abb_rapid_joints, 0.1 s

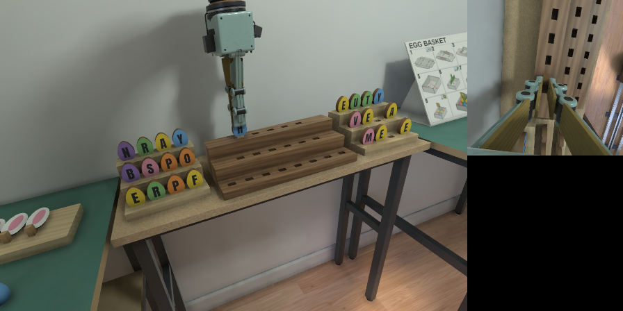R joints -3 51 78 0 52 93, 958 45 953, 0 0 -100, -100 0 0, 10. Torso joints 143. Base. Camera 370 234 1144, 86 -24 -44, -32 -94 -11
MoveAbsJ [-2.8,50.8,77.5,0.0,51.7,93.1], vmax, fine, tool0;
g_MoveTo 10.5;
Set_torso [142.8];
Set_base [0.0,0.0,0.0];

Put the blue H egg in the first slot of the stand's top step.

MoveAbsJ [-2.8,50.9,77.7,0.0,51.3,93.1], vmax, fine, tool0;
g_MoveTo 0.0;
Set_base [0.1,0.1,0.0];
